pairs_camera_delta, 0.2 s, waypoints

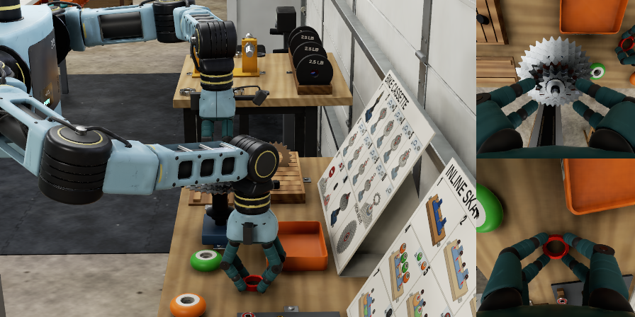R 26 206 1356, 2 94 35, 98 5 -18, 20, tips 19 -18 130, 19 19 131, -19 17 130, -19 -17 130. L -37 -6 1499, 2 94 35, -1 35 -94, 51, tips 18 33 117, 19 -34 117, -19 -33 117, -19 33 117. Base. Camera 682, -2 -94 -35

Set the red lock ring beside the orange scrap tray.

R: position x=+0 y=+1 z=+1 rotation rx=+0.0 ry=-0.1 rz=+0.0 grip=+4 thumb thumb_x=+0 thumb_y=-3 thumb_z=+0 index index_x=+0 index_y=+3 index_z=+0 middle middle_x=+0 middle_y=+3 middle_z=+0 ring ring_x=+0 ring_y=-3 ring_z=+0 | L: position x=+0 y=+0 z=+0 rotation rx=+0.0 ry=+0.0 rz=+0.0 grip=-1 thumb thumb_x=+0 thumb_y=+0 thumb_z=+0 index index_x=+0 index_y=+0 index_z=-1 middle middle_x=+0 middle_y=+0 middle_z=+0 ring ring_x=+0 ring_y=+0 ring_z=+0 | base forward=+0 left=+0 turn_left=+0.0
